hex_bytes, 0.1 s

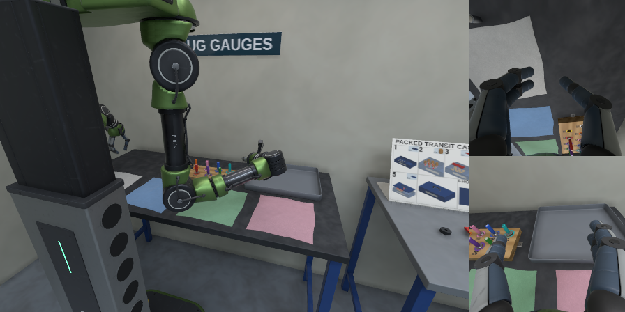R 119 396 925, 19 37 91, 98 0 -20, 126, tips 0 -75 146, 12 74 147, -12 74 147. L -656 445 1178, 1 100 0, 51 0 86, 40, tips 0 29 145, 12 -28 147, -12 -28 146. Base. Camera 577, 0 38 93, 100 -1 0

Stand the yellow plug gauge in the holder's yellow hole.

8027FC80080080080000080080080080080080080080080090F7807F480281675DAE7800800800800800800800800800800800800
